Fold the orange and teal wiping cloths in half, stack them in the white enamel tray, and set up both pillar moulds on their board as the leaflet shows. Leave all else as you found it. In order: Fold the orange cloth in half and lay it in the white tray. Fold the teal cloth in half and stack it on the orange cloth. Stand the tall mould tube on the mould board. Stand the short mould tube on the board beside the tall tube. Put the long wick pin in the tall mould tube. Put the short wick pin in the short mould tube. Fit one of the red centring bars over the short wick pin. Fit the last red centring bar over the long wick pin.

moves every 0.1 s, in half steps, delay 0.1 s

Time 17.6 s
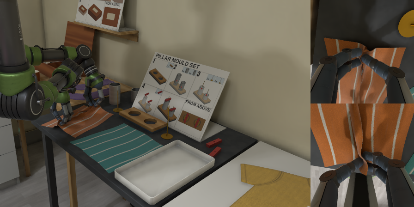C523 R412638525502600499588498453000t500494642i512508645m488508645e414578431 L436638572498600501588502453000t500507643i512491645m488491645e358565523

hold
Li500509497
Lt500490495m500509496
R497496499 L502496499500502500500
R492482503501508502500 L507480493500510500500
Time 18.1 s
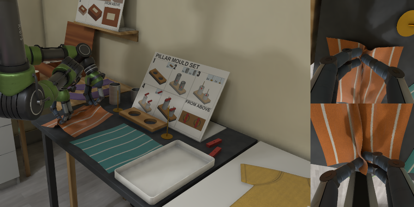C523 R412637525502600499588498453000t500494642i512508645m488508645e414578431 L436637572498600501588502453000t500507643i512491645m488491645e358565524

R486462507501520502500 L519462485499520498500
R480440509499532503500 L529440475499530498500
R476424511498538501500i500492497 L536424468500538500500
R483416507501538502500 L539416461501538502500
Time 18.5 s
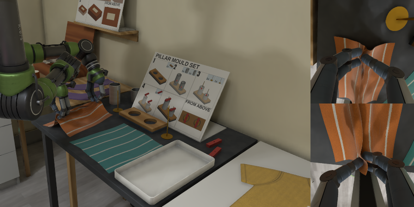C523 R409629527501600499581499441000t500494642i512508645m488508645e414578431 L440630570499600501581502441000t500507643i512491645m488491645e361564524

R488414501501534502500 L542410459503536501500m500509497
R499414488502526503500i500492497 L541412457504528502500
R511418480503518505500 L540416459502520503500
R518430476505512504500m500492497 L533428463502510503500t500490495i500509496
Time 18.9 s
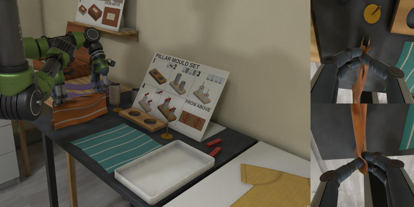C523 R409616526499600500570501429000t500494642i512508645m488508645e414578429 L447616563498600503570504428000t500506643i512492645m488492645e366561523

R518446476 L526444470502504503500
R510466483501502502500 L515466480
hold
hold
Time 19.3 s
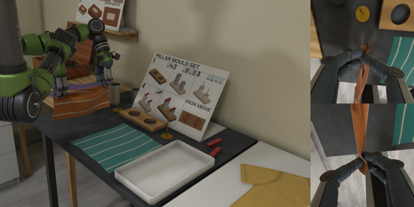C523 R411609523498600502568503427000t500494642i512508645m488507645e414578427 L450609559496600504568505427000t500506643i512492645m488492645e369560522

Rt500509496 L500496500
hold
hold
B501498498
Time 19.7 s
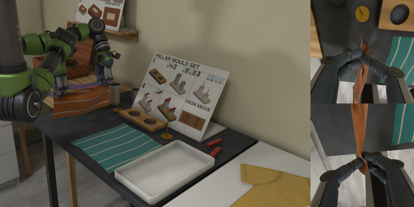C523 R411608524498600502568503427000t500494642i512508645m488508645e414578427 L451608560496600504568505427000t500506643i512492645m488492645e369560522

B503489491
B506476481
B508462470
B510452461
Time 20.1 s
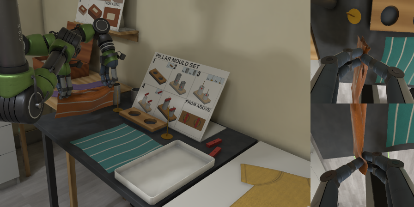C523 R422608518499600501565502424000t500494642i512508645m488508645e421578422 L463608552497600504565505424000t500506643i512492645m488492645e381560519

B512444454
B513439451
B513439451
B512442453
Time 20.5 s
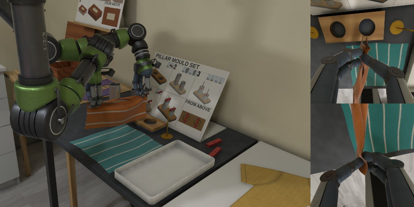C523 R457609498498600502553503415000t500494642i512508645m488508645e441578403 L502609526497600505553505416000t500506643i512493645m488492645e414560504

B511448457
R492498500 B510457464
B507468473
B504481484
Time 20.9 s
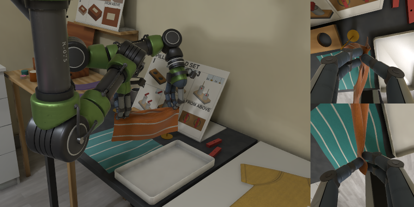C523 R480609479498600502544503410000t500494642i512508645m488508645e453578387 L528609502497600505544506410000t500506643i512493645m488492645e438560491

hold
hold
L493498505
hold
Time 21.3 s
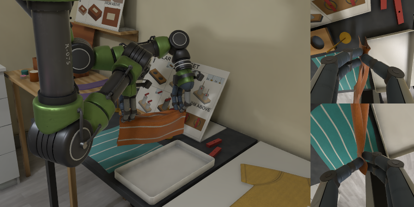C523 R480608478499600502543502410000t500494642i512508645m488508645e454578385 L528608501498600505543505410000t500506643i512493645m488492645e440560489

hold
hold
hold
hold
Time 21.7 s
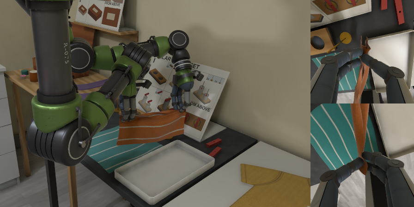C523 R481609477498600502543503410000t500494642i512508645m488508645e454578385 L530609500498600505543506410000t500506643i512493645m488492645e440560489

hold
R496498502
hold
hold
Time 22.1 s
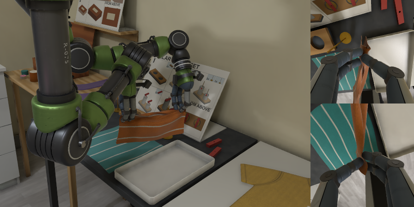C523 R481608477499600502543503410000t500494642i512508645m488508645e454578385 L529608500498600505543505410000t500506643i512493645m488492645e440560489

hold
hold
hold
R499500476501492498500 L490498490501492498500
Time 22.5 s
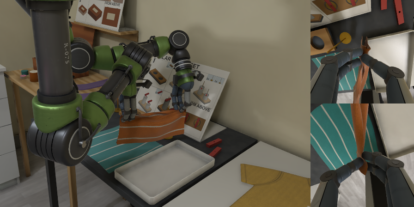C523 R481608477498600502543503410000t500494642i512508645m488508645e454578385 L529608500498600505543505410000t500506643i512493645m488492645e440560489

R503502451501482498500 L485500480501482498500
R509504418502470497500 L476502466502470497500
R511506396502462494500 L472504455502462497500
R515510387502458494500 L473510451504458495500
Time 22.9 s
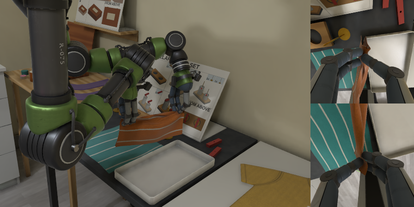C523 R482609467500600503555503416000t500494642i512507645m488508645e450577378 L526609496498600506555506417000t500506643i512493645m488492645e435564486

R516518393504460495500t500509496 L478520450504462495500
R520532414505472497500 L493534454507472495500
R524546435507482498500 L508548461507482498500
R528554451507492498500 L521554463508492499500
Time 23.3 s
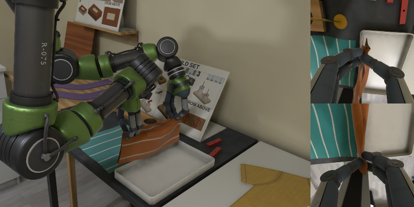C523 R486614452501600507569504428000t500494642i512507645m488508645e442575372 L525614488499600508569507428000t500506643i512493645m488492645e429568481

R533556458506496499500 L530554462508496499500
R535552459506500499500 L535550462
R535548459 L537546460507500498500
R536544457504500498500 L538542459506500499500
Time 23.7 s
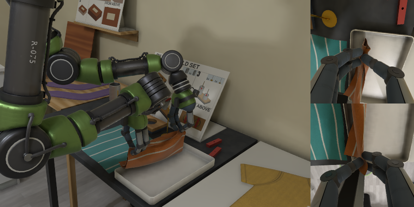C523 R492622445501599510570507429000t500494642i512507645m488508645e437575372 L530622482499599512570510429000t500506643i512493645m488492645e432566479

R538542459503500500500m500491497 L538540459
R538542459503500500500 L538540459504500498500
R537542460i500491497 L537540460
R537542460m500491496 L537540460
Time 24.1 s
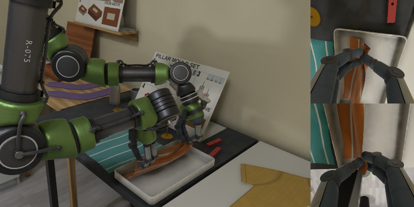C523 R498629439501599513570508429000t500494643i512507645m488507645e435575376 L537629475499599515570511430000t500506643i512493645m488492645e439562476

R537540460t500510495i500491496 L535538462501500498500
R534536463 L533534465
R528532468 L526530470
R517522478t500505498i500496498m500496498 L518520481t500495498i500504498m500504498
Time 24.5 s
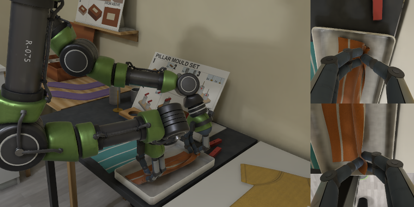C523 R504635433501599513570509429000t500494643i512507645m488507645e436576379 L542636469499599515570512430000t500506643i512493645m488492645e447556474

Rt500495501i500504500m500504500 Lt500505501i500496500m500496500
Rt500488502i500510501m500510501 Lt500512502i500490501m500491501
Rt500487502i500511501m500511501 Lt500513503i500489502m500490502
Rt500491502i500508501m500508501 Lt500509502i500492502
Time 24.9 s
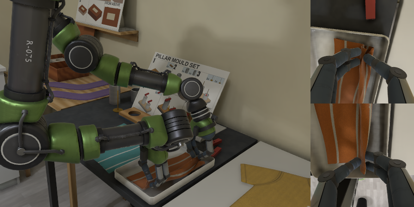C523 R505637431501599512570508429013t500484644i512515646m488515646e436576380 L544637468499599515570511430014t500516645i512485646m488485646e449555473

Li500497501m500497501
Ri500501500 Lt500501500m500499500
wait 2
R499498502501500498500
R499494502t500496500i500504500m500504500 L497496500t500504500i500496500m500496500
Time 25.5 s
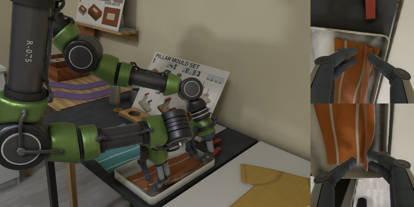C523 R505637431501599512570508429021t500480646i512518646m488518646e437576380 L544637468499599515570511430020t500519645i512482647m488482647e449555473

R498478499500500497500t500487500i500513500m500513500 L498478499498500499500t500512500i500487500m500488500
R497458500498502496500t500481500i500519500m500519500 L496458502497500498500t500519500i500480500m500481500
R483444512495502496500 L482442514494502498500m500484500
R462442531492502497500 L460442532492502497500
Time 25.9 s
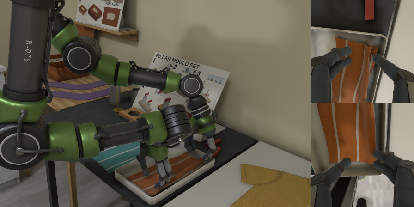C523 R505632431503599512570506429053t500464646i512534647m488534647e435575379 L544632468500599514570510429053t500536646i512466647m488466647e446557474

R438458556491502498500 L434458555491502498500
R418476575493502499500 L415476573493502499500
R405488588494502501500 L403488584493502502500
R400494592493502502500 L401494587493502502500
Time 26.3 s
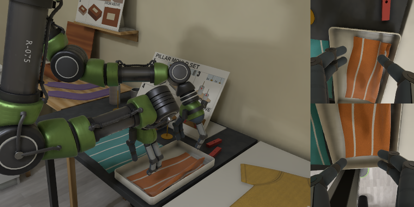C523 R494627442504600507569502428059t500461646i512537646m488538646e436574372 L532627478501600509569506428060t500539645i512462647m488463647e433566478

R397496592 L399496589492502504500
R397498592495502503500 L398498587
R397498592495502503500 L398498588493502502500
R398498593495502503500 L398498588493502502500
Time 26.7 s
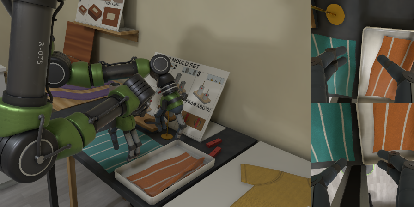C523 R478626457503600502568500427060t500461646i512538646m488538646e444575368 L516626493500600505569504427060t500539645i512462647m488463647e420572482

R401502593495500503500 L401502587493500502500
R405508591 L403508587495498503500
R414520583496496502500 L412520583
R425528573499496502500 L419528576498496503500
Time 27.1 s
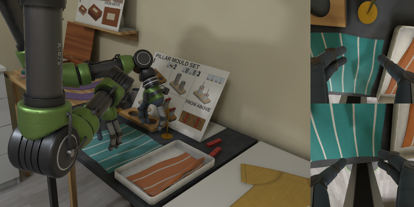C523 R463627471502600499569498427060t500461646i512538646m488538646e453577375 L500627507499600502569502427060t500539645i512462647m488463647e409575484

R443528557499494502500 L436528562499496502500
R458524541 L453524547
R476516524 L471514528502496501500
L486508512
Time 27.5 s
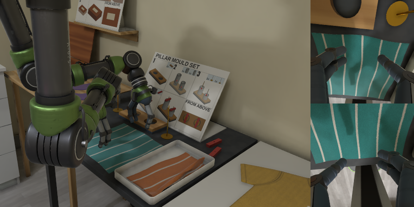C523 R455632479502600498570498429060t500461646i512538646m488538646e455578382 L491632516499600501570501429060t500539645i512462647m488463647e405576485

hold
hold
hold
hold
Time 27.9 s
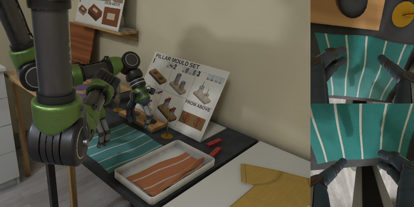C523 R454632480502600499570498429060t500461646i512538646m488538646e455578382 L491632516498600501571502429060t500539645i512462647m488463647e405576484

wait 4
R498520499t500502500i500499500m500499500 L502520501t500498500i500502500m500502500
R498540499t500508499i500494500m500494500 L503542505t500492499i500506499m500506499
R498556499t500503500i500498500m500498500 L503556505498500499500t500497500i500502500m500502500
R497558500t500509498i500493499m500493499 L502556504t500492499i500507499m500507499
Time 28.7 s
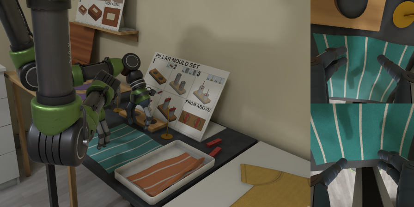C523 R454636480501600499570498429053t500465645i512535646m488535647e455578382 L491636517498600501571502429052t500535645i512465646m488466646e406575485

R498546499t500499500i500500501m500500501 L500546500t500502500i500500501m500499500
R498532499i500501500m500501500 L498532499m500499500
R498516499t500496501 Li500498500
Ri500501500 L498506499
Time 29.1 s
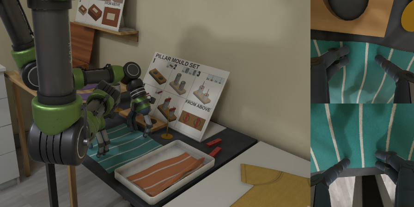C523 R454643480502600499570498429051t500466645i512534647m488534647e455578383 L492643517499600501571501429052t500535645i512466647m488466646e406575486

R498502499
hold
Rt500498500
Rt500497501
Lt500500501
L498504499
R501504498500498500500t500501500i500498500m500498500 Lt500498500i500502500m500502500
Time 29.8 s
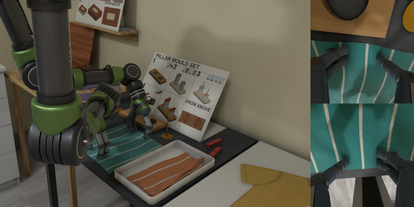C523 R454644480501600499570498429052t500466645i512535647m488535646e455578383 L492644517499600501571501429052t500535645i512466646m488466646e406575486

R502504497500494500500t500506499i500495499m500495499 L496504502500496500500t500492499i500506500m500506500
R504504495500492500500t500512498i500491499m500491499 L493504505502492501500t500487497i500511498m500511498
R506504492498490499500t500517496i500488498m500487498 L492504507502490501500t500483496i500514498m500513498
R506504489498490499500t500516496i500488498m500488498 L493504505500490500500t500485496i500514497m500512497
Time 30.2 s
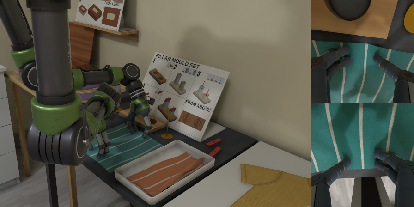C523 R455644480501600500573499432035t500475644i512527646m488528645e455578383 L491644518499600501573502432034t500524643i512471645m488475645e406575485

R506502489498490499500t500512497i500490498m500489498 L492502504500490500500t500490498i500512499m500509499
R505502491500490500500t500507499i500492499m500490499 L492502504500490500500t500493499i500510499m500507499
R505500494500490500500t500490504i500505502m500503502 L492502504500490500500t500498501m500503500
R505500494500490500500t500490505i500505503m500503503 L492502504500490500500t500499501i500505500m500502500
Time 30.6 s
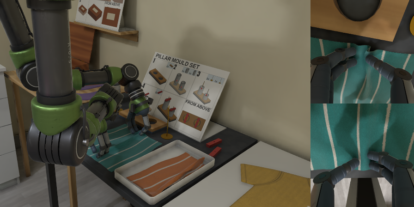C523 R456644478501600499577498436017t500485642i512518644m488519644e455578383 L490644519499600501577502436014t500514641i512482644m488484644e404576485

R506500492500490500500m500505503 L492502504500492500500t500502502i500502501m500500501
R506502492500490500500t500498501i500501501m500502501 L492500504500490500500t500500501i500502501m500501501
R506504492500490500500t500505499i500495499m500497499 L492502504500490500500
R506506492500490500500t500511496i500491497m500492497 L491502505500490500500t500494499i500504500m500504500
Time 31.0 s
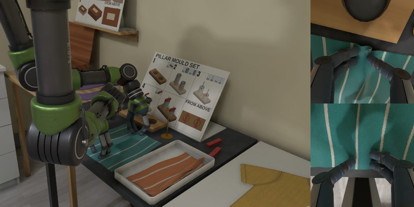C523 R457644478501600500580499440025t500479645i512521646m488520646e455578383 L489644520499600501580501440014t500516643i512486644m488485645e403576484

R507504491498490499500t500516495i500488497m500489497 L491502505500490500500t500493498i500504499m500505499
R507504491498490499500t500513495i500491497 L489502504500490500500t500490496i500506498m500507498
R506502492500492500500t500508497i500493498m500493498 L489502504500490500500t500490496i500506498m500507498
R505500494500492500500t500505499i500494499m500494499 L491502505500490500500i500505499m500506499
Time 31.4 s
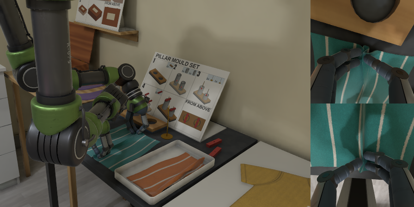C523 R458644476501600499583498445000t500494640i512510643m488511643e455578383 L488645520499600500583501444000t500508640i512492643m488491643e402576484

R505500494500490500500 L491500505500490500500t500494499i500504500
R505500494t500503500i500496500m500496500 L492500504502492501500i500504500m500504499
R504500495500492500500t500505499i500495499m500495499 L492500504502494501500t500494499m500504499
R504500495 Lt500493498i500504499m500505499
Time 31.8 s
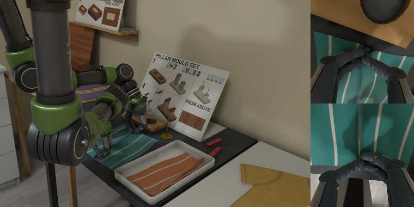C523 R459644476501600499586499449000t500495641i512507644m488508643e455578383 L487644521499600501586502448000t500507642i512494643m488494643e401576483

R502500497500496500500t500506498i500495499m500495499 L496502502500496500500t500492497i500504499
R502496497i500495498 L496498502i500505498m500506498
R501490498t500507497i500494498m500494498 L496490502t500491496
R500480497 L497482500
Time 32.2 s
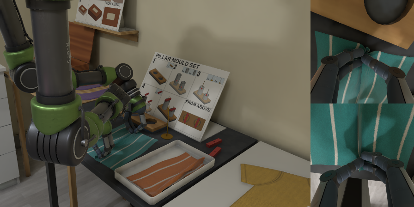C523 R459644475501600499587499450000t500495641i512507644m488507644e455578383 L486644522499600501587501450000t500507642i512495644m488494644e400577483

R498472499 L498472499
R498466499t500508497 L498468499i500506498m500505498
R498466499 L500466497
R498472499 L498470499i500506498
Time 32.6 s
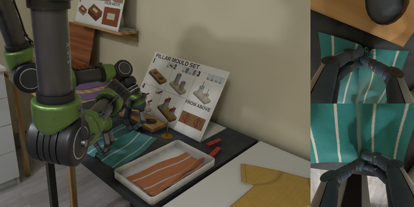C523 R459639475501600499587499450000t500495642i512507644m488507644e455578383 L486640522499600501587501450000t500504641i512495644m488496643e400577483

R498482499i500493497m500493497
Lt500493497
hold
hold
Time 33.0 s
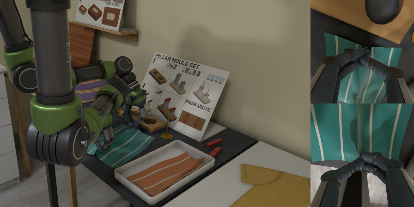C523 R459637476501600499587499450000t500496642i512507644m488508644e455578383 L486637522499600501587501450000t500504641i512495644m488496643e400577483

Li500506497m500505498
Li500506498
R497490500501504498500 L504490495500504500500
R491470505500514500500 L513470487500514500500m500506498
R484446508500524500500 L525444479500524500500t500493497
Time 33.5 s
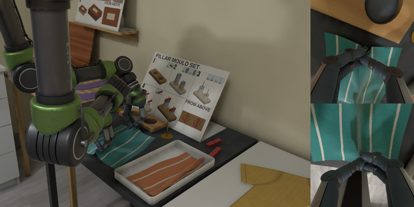C523 R459636476502600500586498448000t500496642i512507644m488508644e455578382 L487636521498600501585502448000t500504641i512496644m488496644e400577483

R481426508500534500500 L536422467500534500500i500506497
R486414502500538500500 L546410458502538501500
R501410488502536501500 L553408445502536501500t500492497
R521412471502528501500 L561412436503528502500i500506498
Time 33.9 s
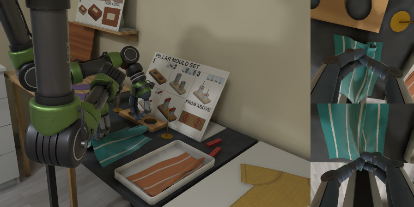C523 R457623477501600499574499433000t500496642i512507644m488508644e454578381 L494623515498600502574502433000t500503642i512496644m488496644e406575485

R544422448503518502500 L568420426503518502500t500506504i500496503m500496503
R542444449 L556444439t500503504i500500503m500500503
L535468462t500502501i500499500m500499500
Lt500492496i500507497m500507497
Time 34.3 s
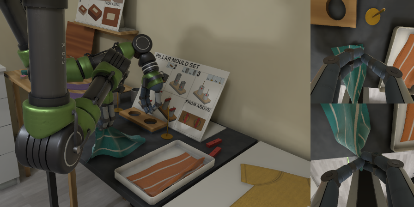C523 R463613469500600501568501427000t500496642i512507644m488508644e452577375 L503613506497600504568504427000t500506645i512495646m488495647e414573485

Lt500485492i500512494m500512494
Lt500489495i500509497m500509497
Lt500496499i500503499m500503499
Lt500501501i500500501m500500501
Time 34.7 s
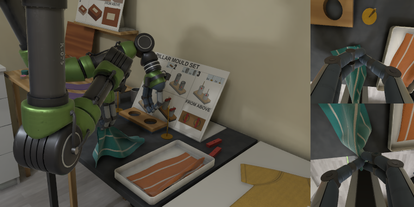C523 R464612469500600501568500427000t500496642i512507644m488508644e452577375 L504613505497600503568504427000t500503643i512497645m488497646e414573485

hold
hold
Lt500499500m500502499
Li500502499
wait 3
